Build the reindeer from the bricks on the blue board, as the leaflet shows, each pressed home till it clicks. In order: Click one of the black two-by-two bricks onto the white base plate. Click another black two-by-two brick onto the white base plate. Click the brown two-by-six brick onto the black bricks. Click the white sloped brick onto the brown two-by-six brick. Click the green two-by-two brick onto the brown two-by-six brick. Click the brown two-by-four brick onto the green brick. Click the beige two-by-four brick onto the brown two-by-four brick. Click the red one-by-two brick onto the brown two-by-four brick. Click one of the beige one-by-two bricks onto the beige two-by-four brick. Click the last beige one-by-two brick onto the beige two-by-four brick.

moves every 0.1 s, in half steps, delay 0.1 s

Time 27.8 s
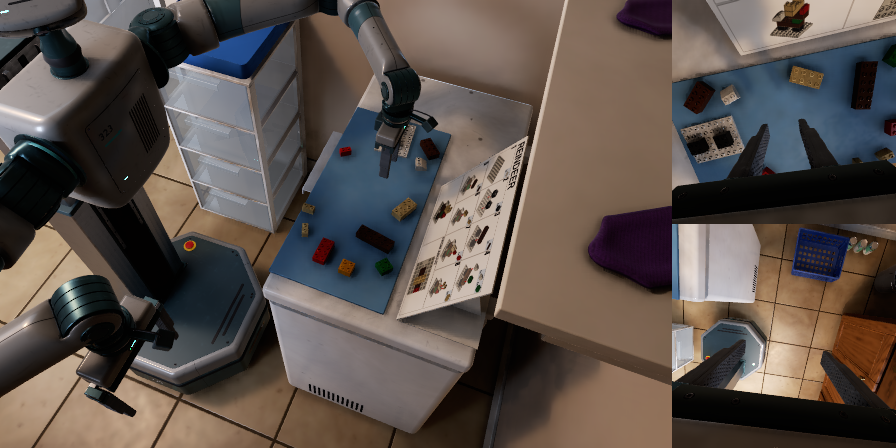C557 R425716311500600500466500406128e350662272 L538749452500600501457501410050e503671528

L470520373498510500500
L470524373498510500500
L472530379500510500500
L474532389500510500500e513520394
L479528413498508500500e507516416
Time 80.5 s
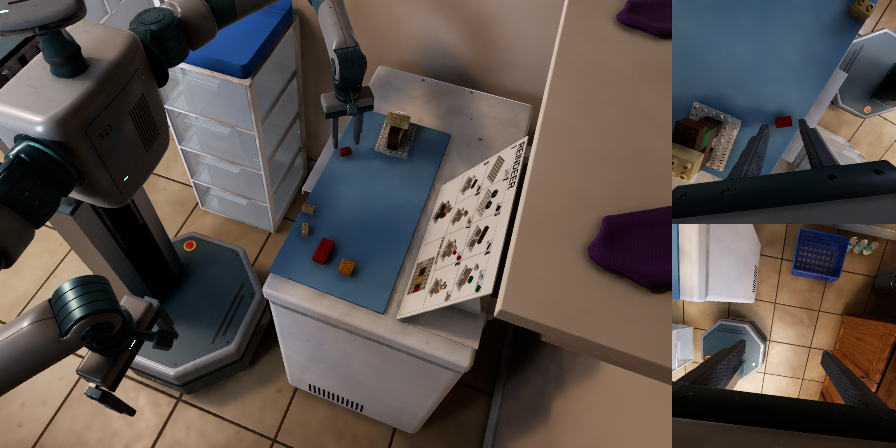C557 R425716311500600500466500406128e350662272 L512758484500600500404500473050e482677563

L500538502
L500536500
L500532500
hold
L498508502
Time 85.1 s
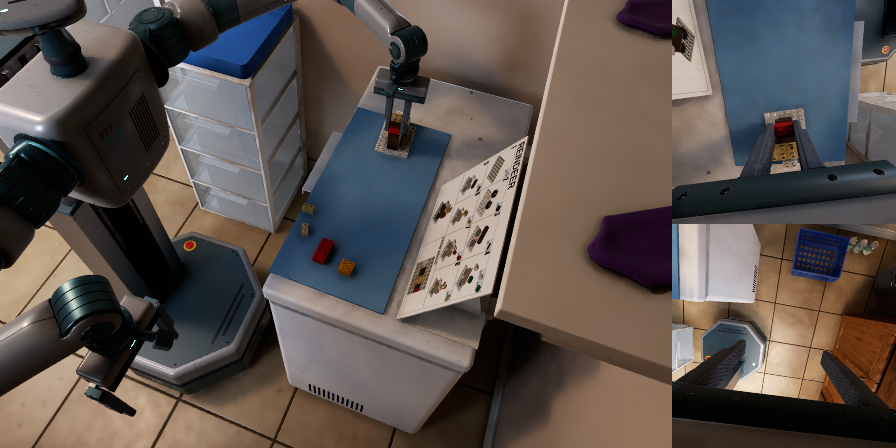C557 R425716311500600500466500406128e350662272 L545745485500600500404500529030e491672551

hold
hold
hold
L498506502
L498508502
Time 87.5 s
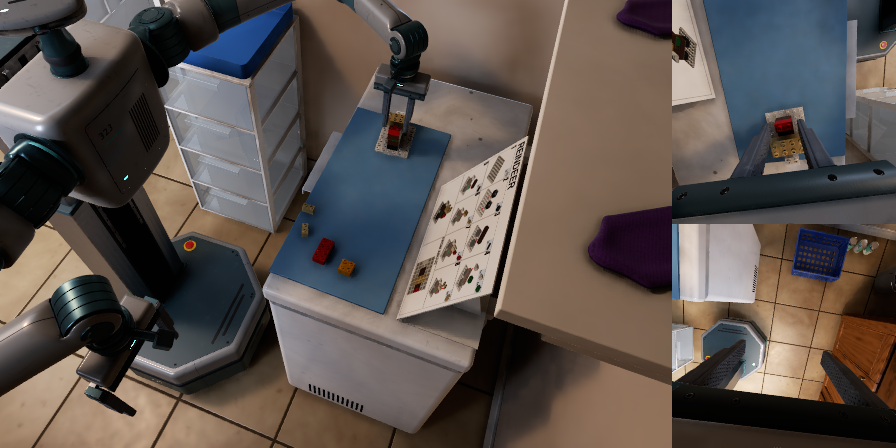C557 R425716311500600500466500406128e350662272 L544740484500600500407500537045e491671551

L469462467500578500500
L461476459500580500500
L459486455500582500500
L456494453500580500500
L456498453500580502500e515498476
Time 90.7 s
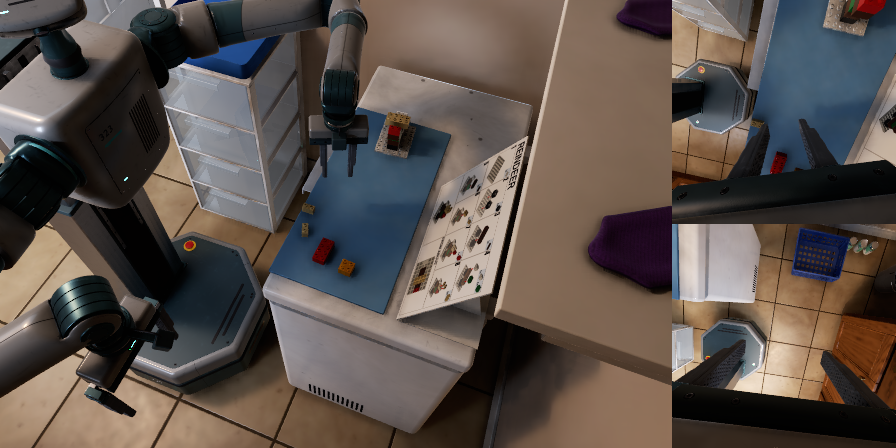C557 R425716311500600500466500406128e350663272 L505737440500600500600500504050e505677524

L480522495498464500500
L472530493498452500500
L466536491500440500500
L460540489500434500500
L460542489500430500500
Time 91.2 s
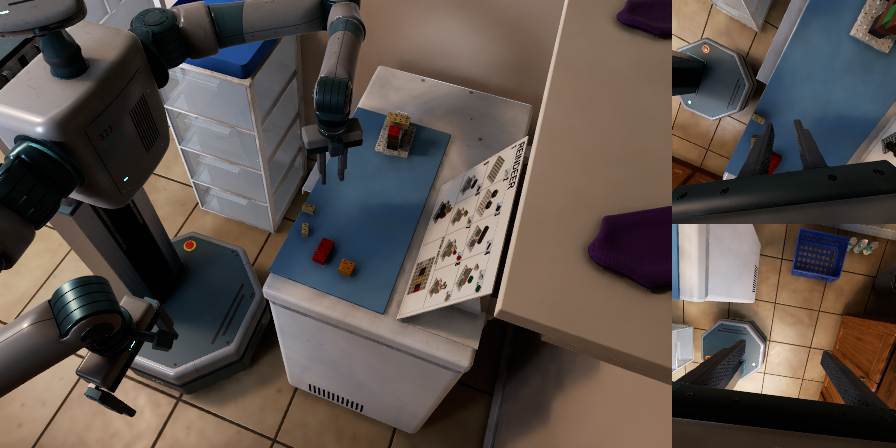C557 R425716311500600500466500406128e350663272 L501742438500600500595500531034e505680523

L458542489500430500500
L460542489500428500500
L460542489500428500500
L462540489498432500500
L464536491498440500500e501524482
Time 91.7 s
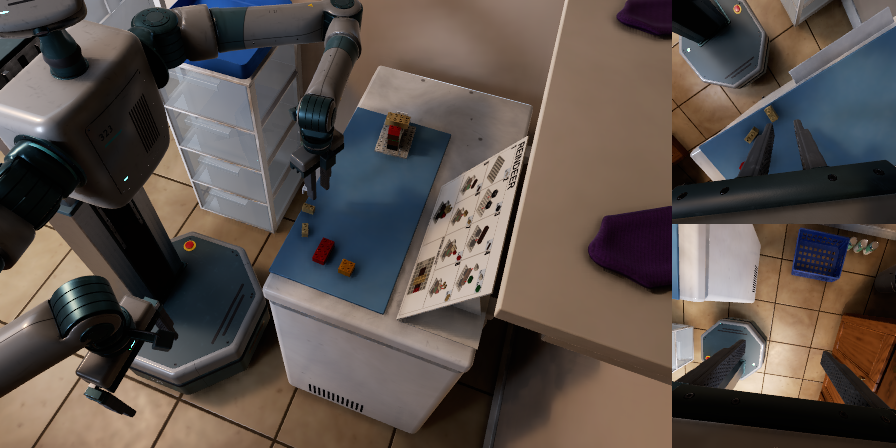C557 R424716311500600500466500406128e350663272 L493751435500600500567500575034e506686519

L472528493498452500500
L480520497500466500500
L488512498500480500500
hold
hold
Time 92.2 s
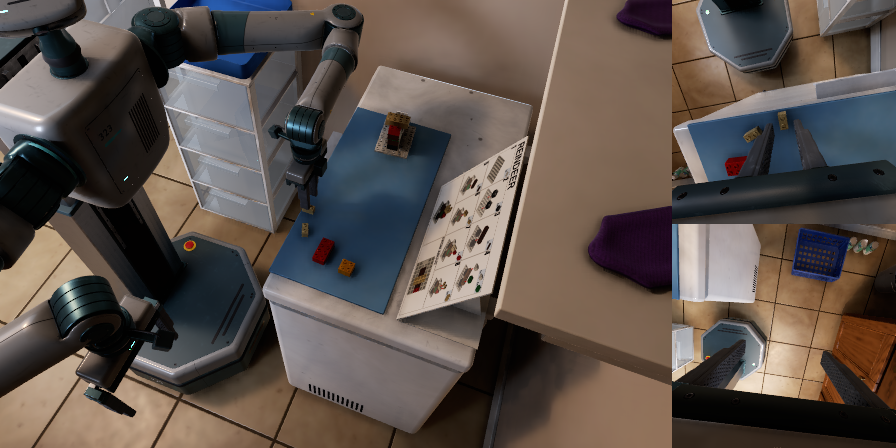C557 R424716311500600500466500406128e350662272 L487758434500600500538500592034e506690516

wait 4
L500498504
hold
hold
hold
L498510504
L496522504
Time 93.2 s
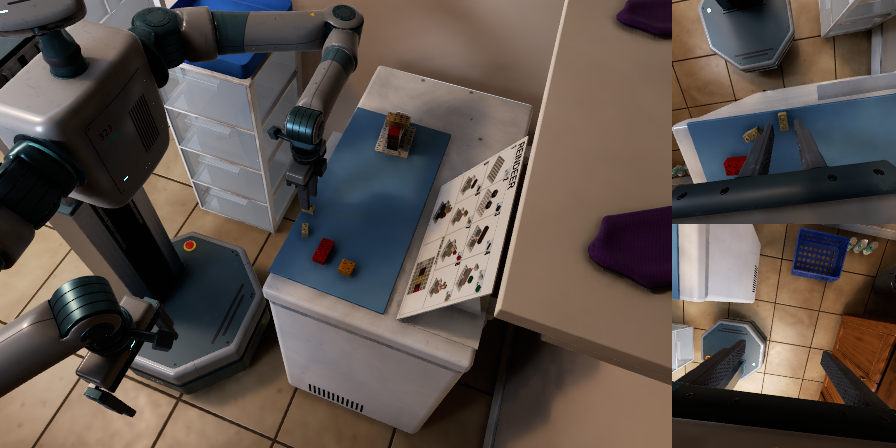C557 R424716311500600500466500406128e350662272 L487758434500600500537500593034e506690517

L496534502500498500500
L498538502
L498538502
L498532502
hold
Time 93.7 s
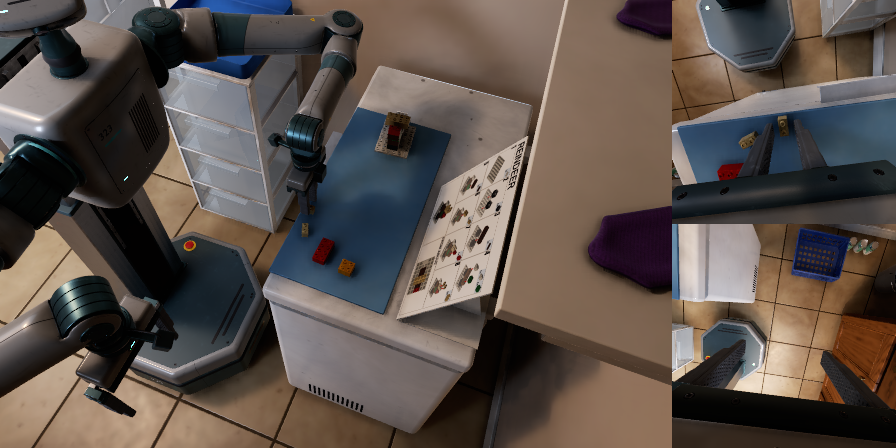C557 R425716311500600500466500406128e350662272 L487764434500600500536500593034e506694517

L498508502
hold
L498500502500500500466
hold
hold
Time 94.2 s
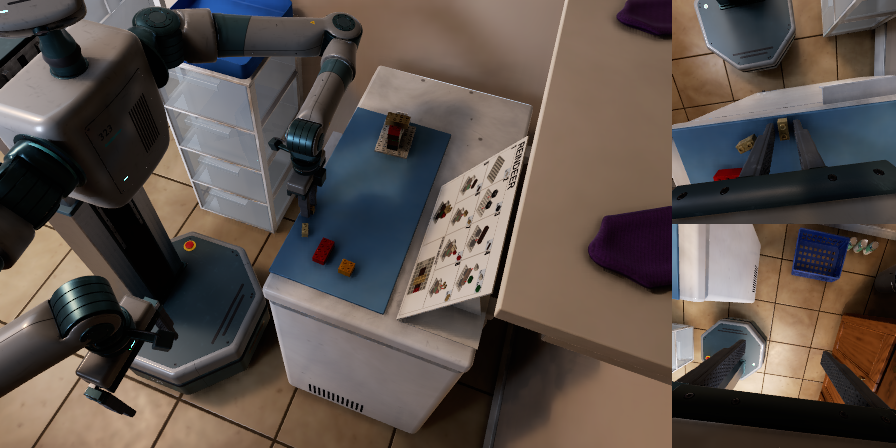C557 R424716311500600500466500406128e350662272 L487767434500600500536500593017e506696517

L500498502
hold
hold
L500480504500498500500
L502462506500492498500
L511438516500478498500
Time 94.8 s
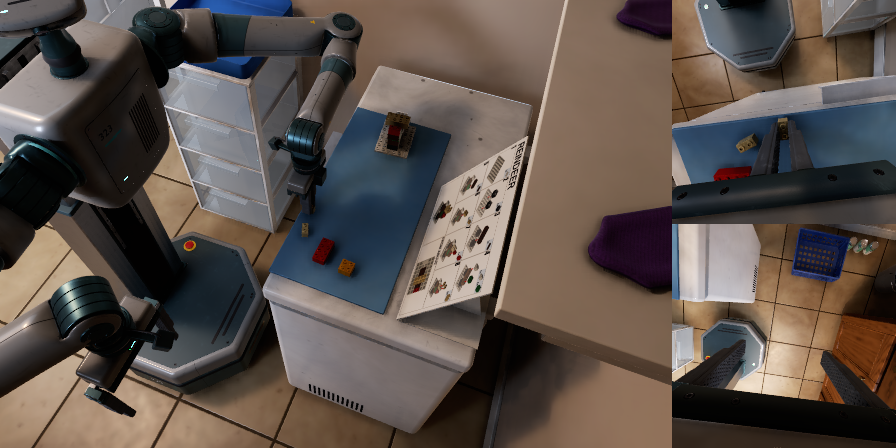C557 R425716311500600500466500406128e350662272 L487765434500600500536500593014e506695517

L521426529500462500500
L540424549500450500500
L556430568500442502500
L569436582500436500500
L575440590500432500500
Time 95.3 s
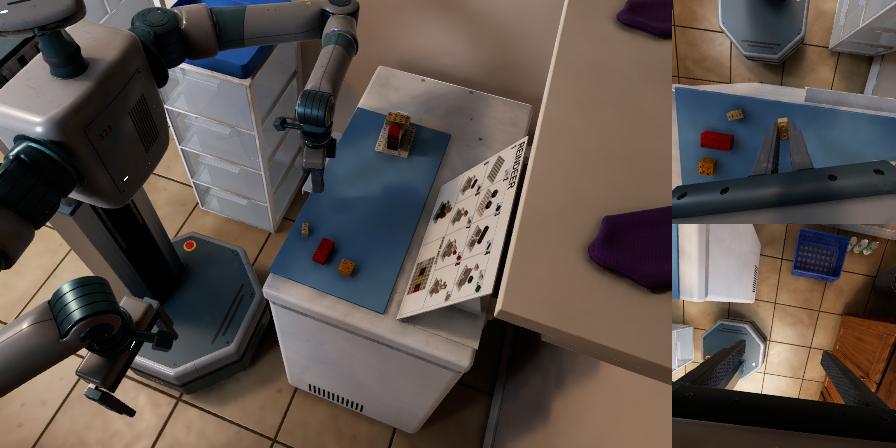C557 R424716311500600500466500406128e350662272 L495751442500600500505500600014e504687525

L579444594500432500500e463464587
L581450593500432500500e463466579
L583456595500432500500
L583462597500432500500
L585468599502432498500
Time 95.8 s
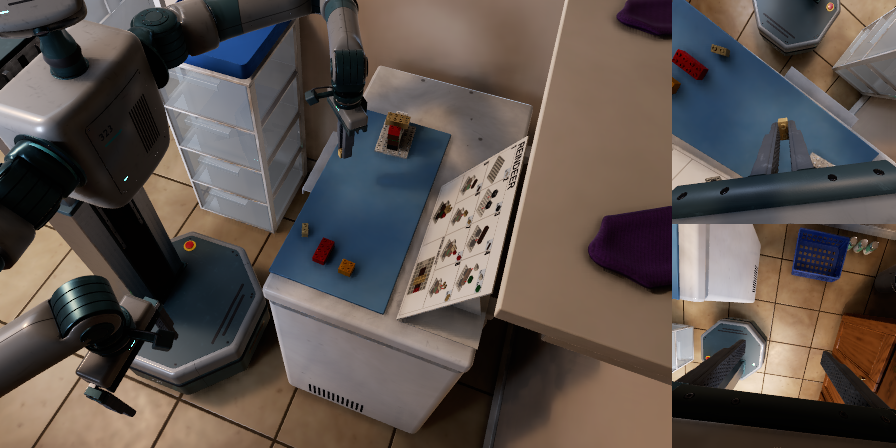C557 R424716311500600500466500406128e350663272 L512740462500600499455500589014e496680544

L585476601502432498500
L585486601502432498500
L585492601500434498500
L583496597500436500500e475494531
L577498590500440500500
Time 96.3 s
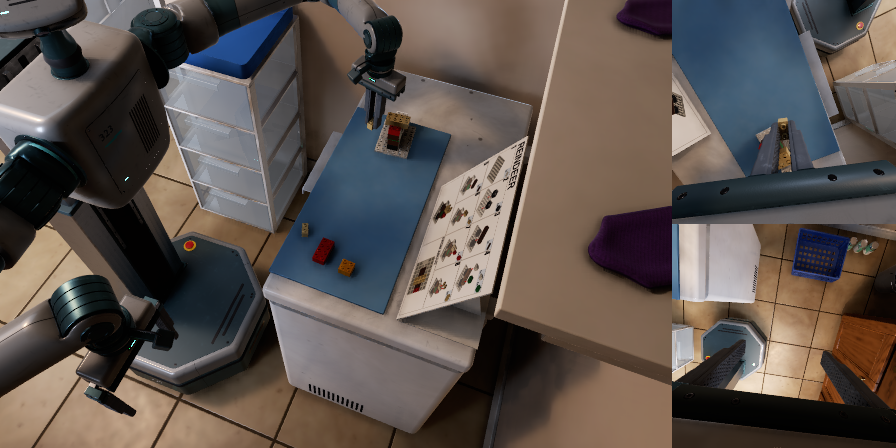C557 R425716311500600500466500406128e350663272 L531736483500600499417500556014e488679556

L560498572502452498500
L544500551502466498500
L523506529502482498500
L510510514
L502512504
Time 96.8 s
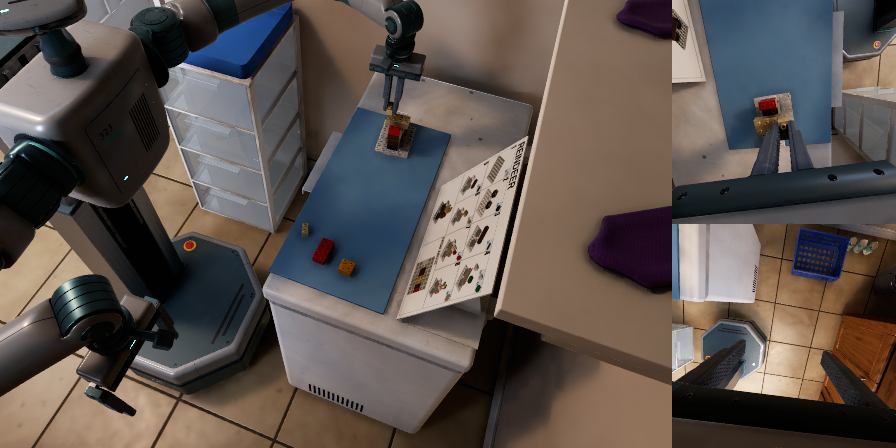C557 R425716311500600500466500406128e350662272 L542737496500600500405500530014e485678559

L498508500
hold
hold
L498500500
hold
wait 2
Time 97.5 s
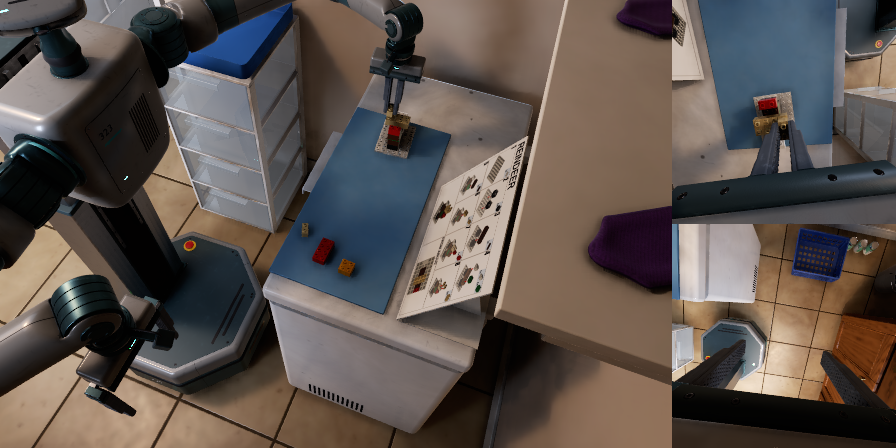C557 R425716311500600500466500406128e350662272 L542738496500600500405500530014e485679559

hold
hold
L496498500
hold
hold
L498498500500498500500
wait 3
L498502500
L498504500
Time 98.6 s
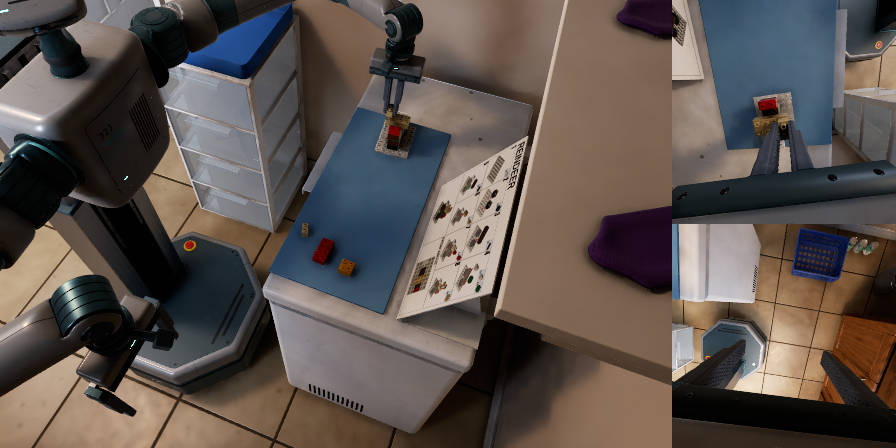C557 R425716311500600500466500406128e350662272 L542738496500600500404500529014e485679559

L498506500
L498506502
L498506502
L498506502
L498508500
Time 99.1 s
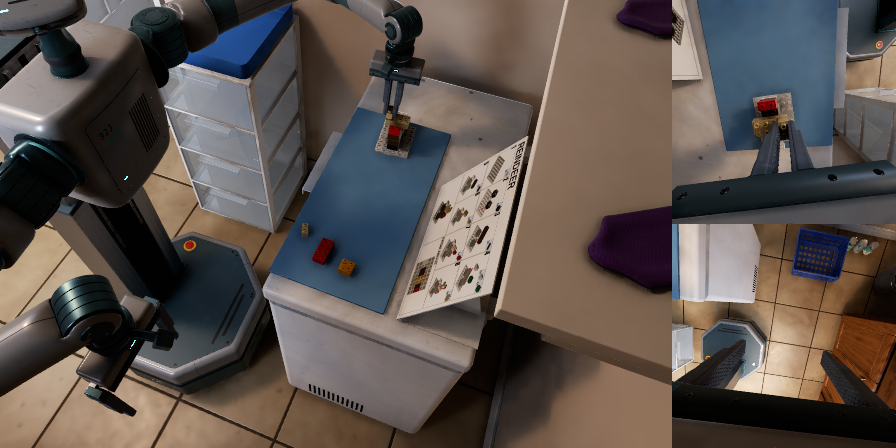C557 R425716311500600500466500406128e350662272 L542740496500600500404500529014e485679559

L498508500
hold
hold
L498508500
L498510500
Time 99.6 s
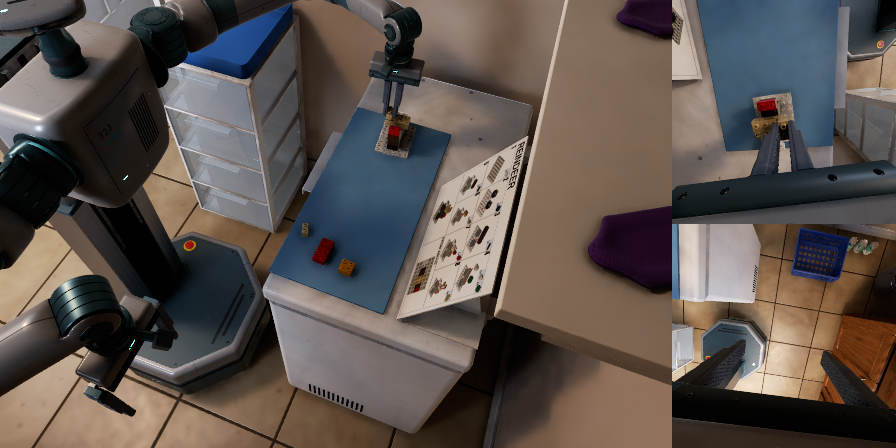C557 R424716311500600500466500406128e350662272 L542741496500600500404500529014e485680559

L498510500
hold
hold
L498502502
L498500502500500500515
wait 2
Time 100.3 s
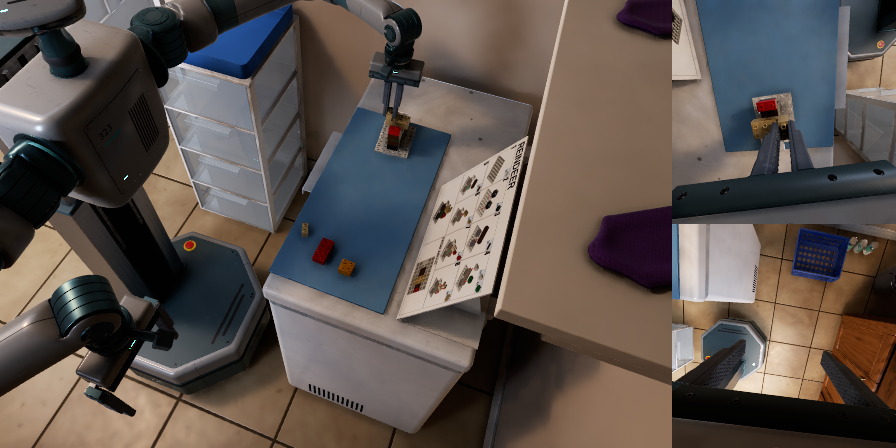C557 R425716311500600500466500406128e350662272 L542741496500600500404500529023e485680559

L498496500
L498496500
hold
hold
L498480500
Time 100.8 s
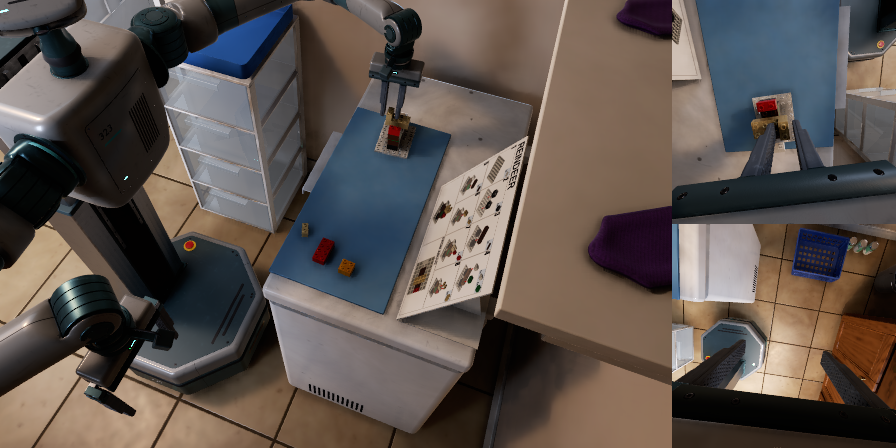C557 R425716311500600500466500406128e350662272 L542742496500600500404500529029e485680559

L496462496
L485452484500498500500
L473456469500496500505
L456470441500494500500
L439484418500492500500e523490469
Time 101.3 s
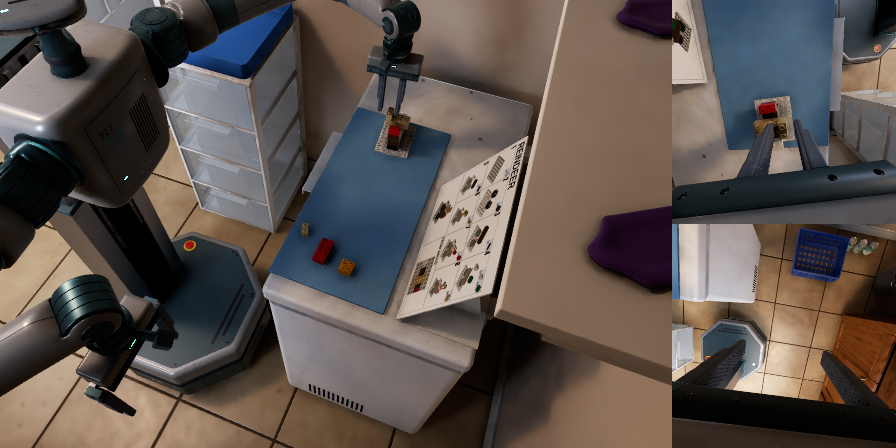C557 R425716311500600500466500406128e350662272 L539734492500600500404500528034e486678559

L427494400500490500500e531492459
L419498393500490500500e535496453
L416498387500490502500e540500443
L414498387498490502500e544500431
L414500387498490502500e546498423
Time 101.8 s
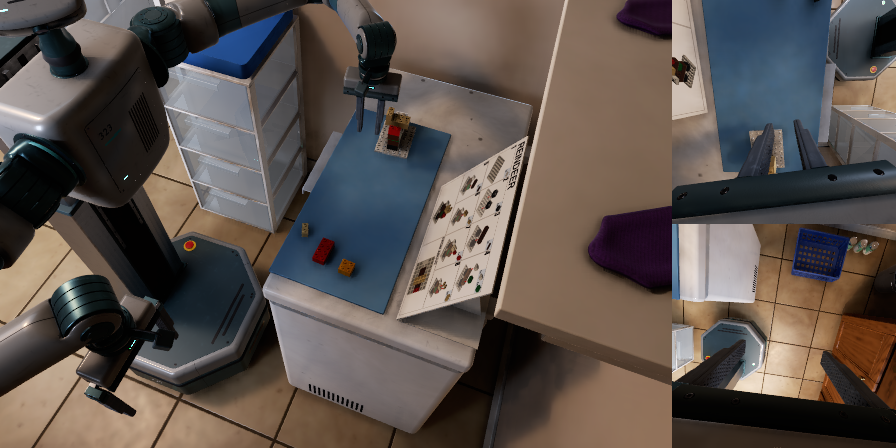C557 R425716311500600500466500406128e350662272 L524733470501600500402501521034e492677550

L414502389498488500500e545498415
L414510389498488500500e545500407
L416520389500490502500e545508403
L419534393500490502500e543518397
L421546394498490502500e537522395
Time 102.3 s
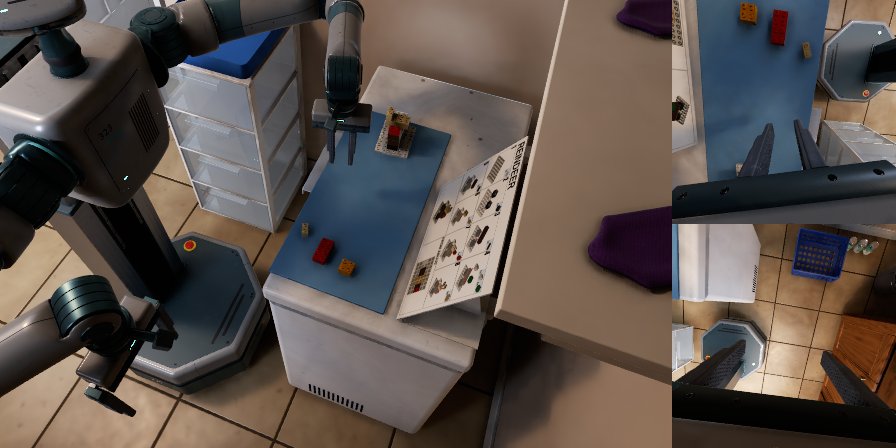C557 R424716311500600500466500406128e350662272 L506736446501600500401501513034e502676532

L425560400498490500500e531532393
L427570406498490500500
L433576412498490500500
L439576420498490502500
L452562437498492500500
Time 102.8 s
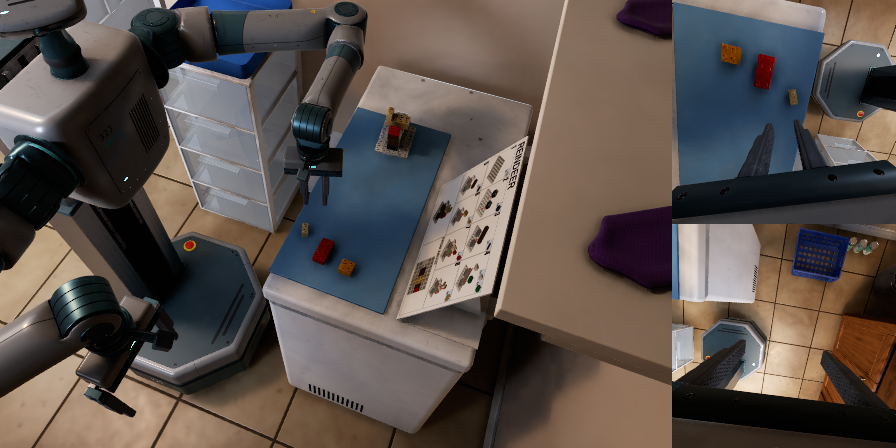C557 R424716311500600500466500406128e350663272 L491750425501600501400501505034e508683509

L465544455498494500500
L477524477
L490510490
hold
hold
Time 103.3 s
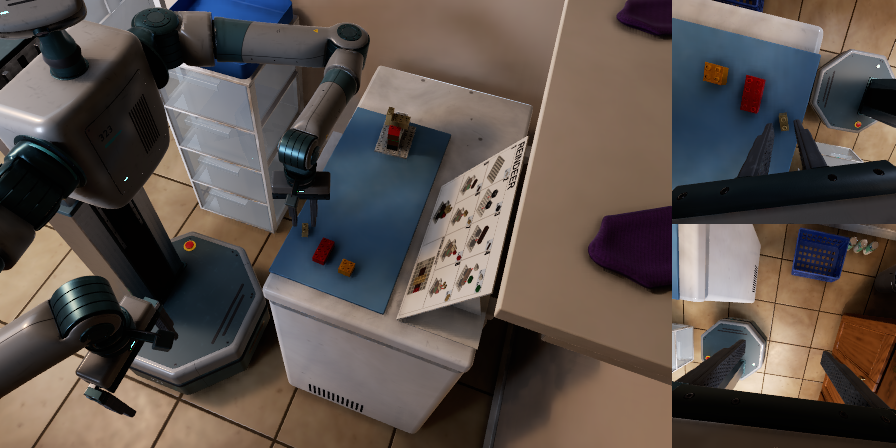C557 R424716311500600500466500406128e350663272 L485757417500600500400500501034e509690498

hold
hold
hold
L498498504
L500498506
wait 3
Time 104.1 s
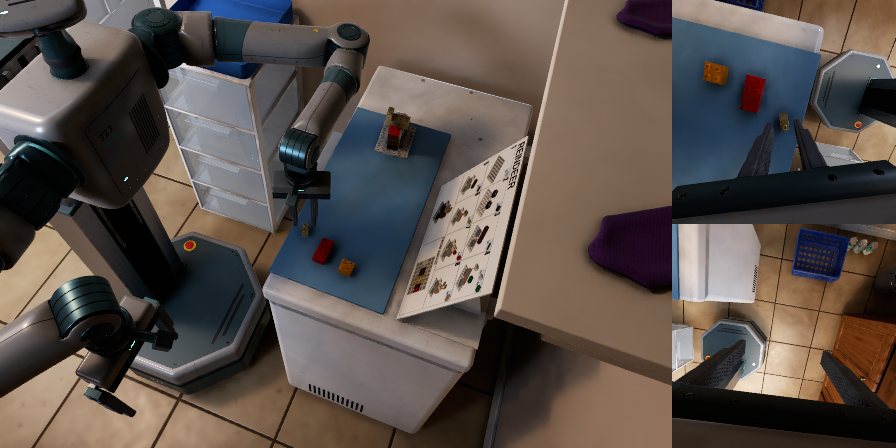C557 R424716311500600500466500406128e350663272 L485758417500600500400500502034e509690498

hold
L498510502
L498522502
L498534502
L498538502
L498538502
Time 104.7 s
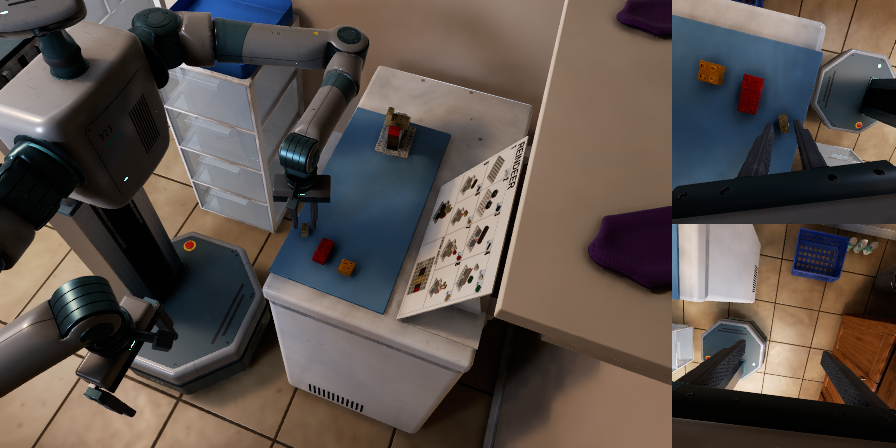C557 R424716311500600500466500406128e350663272 L485762417500600500400500502034e509692499

L498532502
L500520502
hold
hold
L498498502500500500466
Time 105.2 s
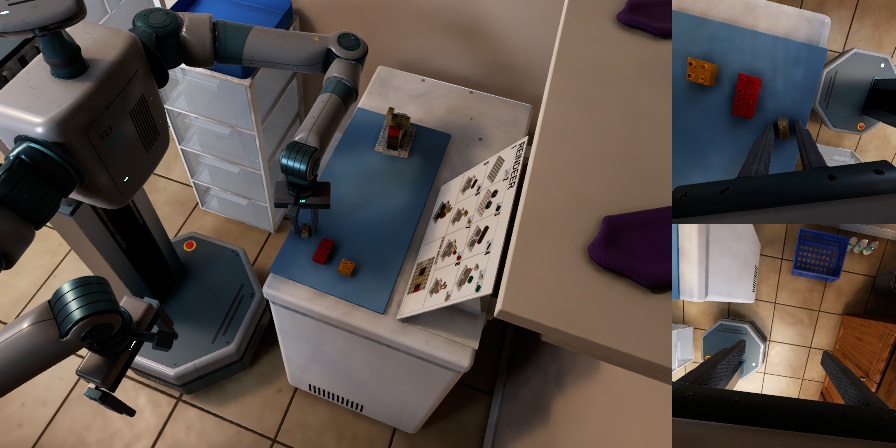C557 R425716311500600500466500406128e350663272 L485767417500600500400500502034e508696499

L498498502
hold
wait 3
L500480504
L504460508
L517444521500504500500
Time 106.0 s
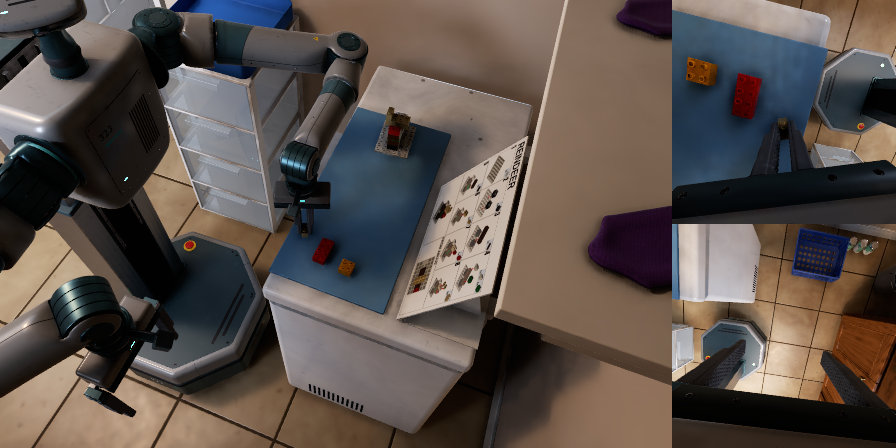C557 R425716311500600500466500406128e350663272 L485766417500600500400500502014e509696499

L533436539500506500500
L552434562500508500500
L569430580500508500500
L577430590500510500500e483450599
L581430591500510500500e479452599
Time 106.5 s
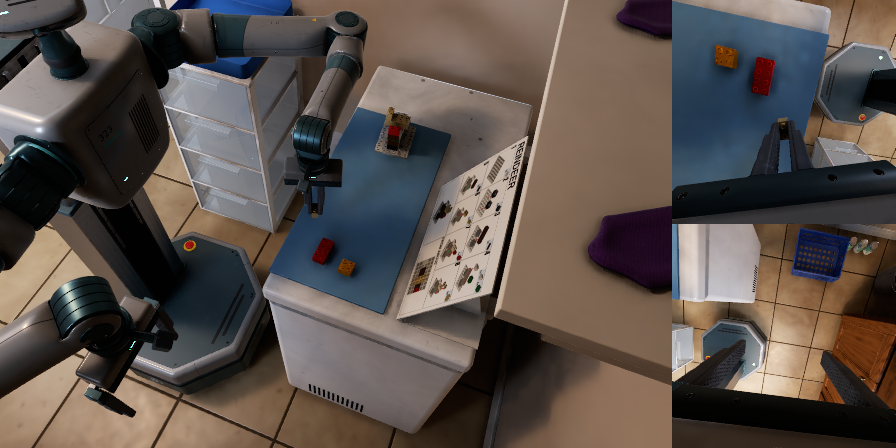C557 R425716311500600500466500406128e350663272 L493753426500600500400500506014e508687510

L581432593502510500500e477454591
L581434595502510500500
L585436597502510500500
L587444599500510500500
L589456601500510500500
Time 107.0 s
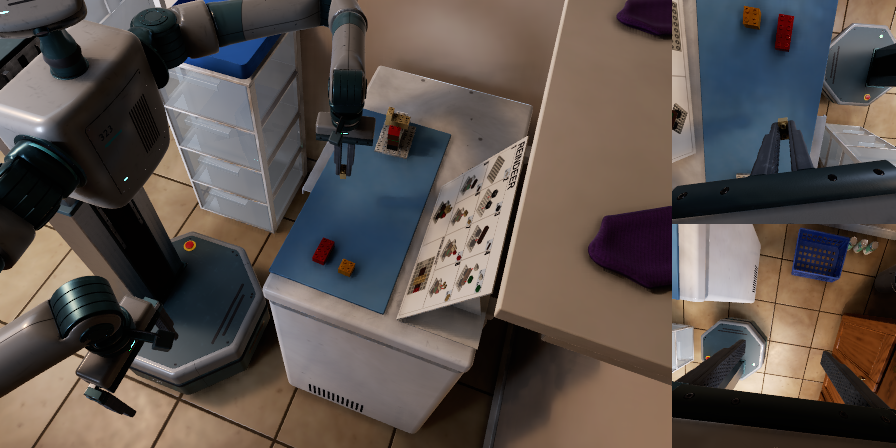C557 R425716311500600500466500406128e350663272 L511739446500600500401500513014e503678530

L589466603500510498500
L591474605500510498500e470486557
L591482605502510498500
L593490605502510498500
L593496605502510498500
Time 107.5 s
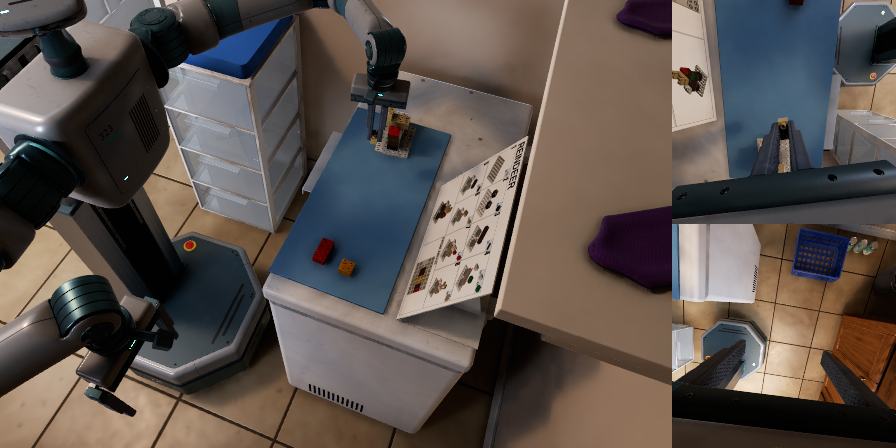C557 R425716311500600500466500406128e350663272 L531732467499600499402499521014e496675544

L591498603500510498500
L585500597500510498500
L567500580500508498500
L548500559502506498500
L527504531
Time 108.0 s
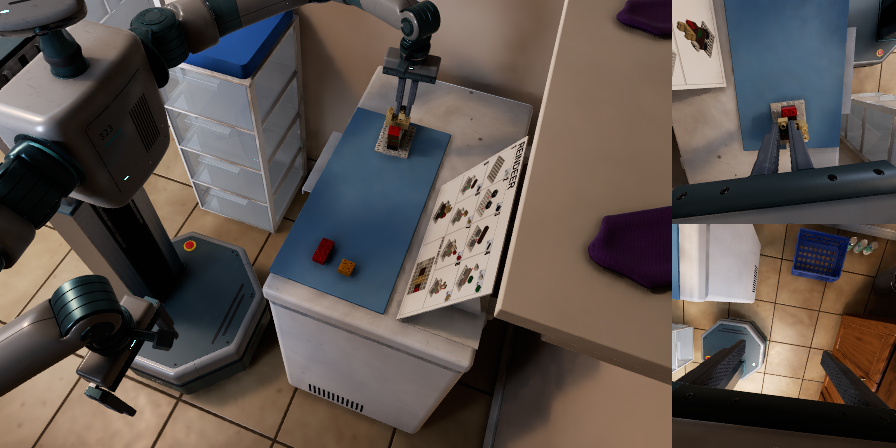C557 R425716311500600500466500406128e350663272 L550731488499600499404499528014e492676550

L512510514
L502512504
L498510500
hold
hold
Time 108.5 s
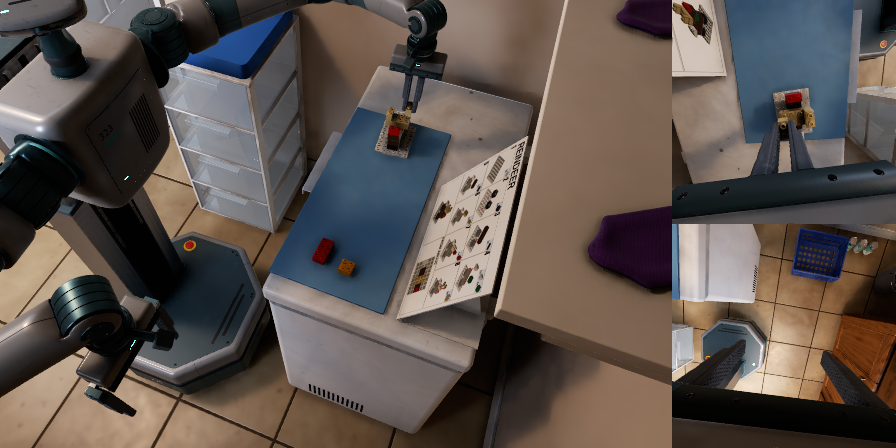C557 R425716311500600500466500406128e350663272 L554733493500600500404500530014e492677550

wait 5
L498498498
hold
hold
hold
L496510502e500500500
